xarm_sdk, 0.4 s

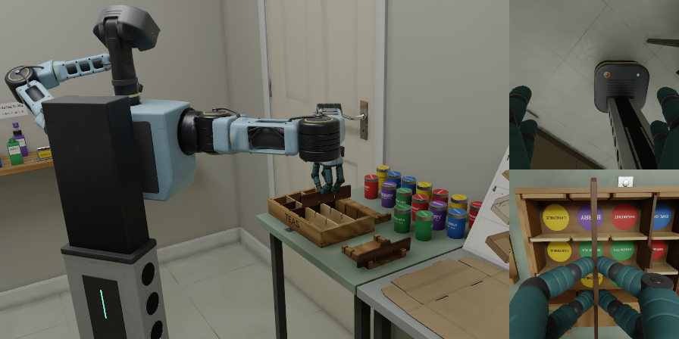R 329 -449 124, -1 4 -100, 66 76 2, 0, tips 19 -6 130, 19 8 130, -19 8 130, -19 -6 130. L 346 222 293, 0 0 -100, 0 -100 0, 112, tips 19 66 131, 19 -66 131, -19 -66 131, -19 66 131. Base. Camera -1005 -790 649, 87 37 -31, 37 -93 -7
right.set_servo_cartesian([328.7, -448.8, 123.5, 179.0, -2.0, 139.1])
right.set_gripper_position(0)
right.move_thumb(18.6, -5.9, 129.8)
right.move_index(18.6, 7.8, 130.4)
right.move_middle(-18.6, 8.2, 130.5)
right.move_ring(-18.6, -5.6, 129.7)
left.set_servo_cartesian([346.1, 221.6, 292.8, -179.9, 0.1, 0.0])
left.set_gripper_position(850)
left.move_thumb(18.6, 66.1, 131.0)
left.move_index(18.6, -66.1, 131.0)
left.move_middle(-18.6, -66.1, 131.0)
left.move_ring(-18.6, 66.1, 131.0)
base.move(0.0, 0.0, 0.0)

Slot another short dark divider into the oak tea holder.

right.set_servo_cartesian([344.3, -431.7, 103.1, 178.3, -2.3, 139.1])
right.move_thumb(18.6, 12.9, 118.9)
right.move_index(18.6, -22.0, 110.7)
right.move_middle(-18.6, -21.1, 110.9)
right.move_ring(-18.6, 22.3, 111.0)
left.set_servo_cartesian([345.6, 221.6, 292.9, -180.0, 0.1, 0.0])
